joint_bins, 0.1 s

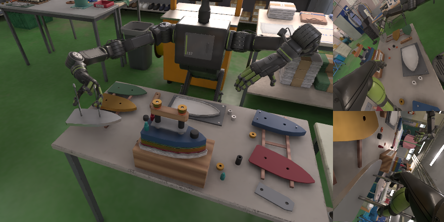R joints 78 43 -53 46 122 -63 -137, 714 -314 141, 89 19 -42, -21 98 0, 73, tips 15 1 125, 26 95 125, 7 82 125, -10 43 56, -22 42 51. L joints 117 59 -92 76 127 -88 -40, 485 302 222, -4 -2 -100, -41 91 0, 96, tips 15 23 117, 21 -116 118, 4 -117 119, -13 -118 115, -28 -113 96. Torso joints 236. Base. Camera 1245 217 667, -72 -26 -64, -34 94 0

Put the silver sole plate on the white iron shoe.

126 133 128 144 126 133 139 152 128 128 128 128 128 128 128 128 128 128 128 128 128 128 128 128 128 128 128 128 128 128 255 128 128 128 128 128 128 128 128 128 128 128 128 128 128 128 128 128 128 128
